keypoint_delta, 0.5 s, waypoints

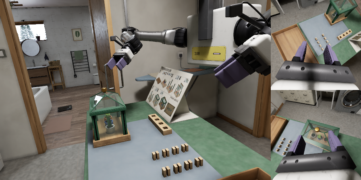R -113 98 851, -61 57 -55, -67 0 74, 70. L 198 88 383, -71 64 29, 38 1 92, 53. Camera 450, -2 26 96, 100 9 0

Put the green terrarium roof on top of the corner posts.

R523466521500500501500500501 L500500500499499500500499500
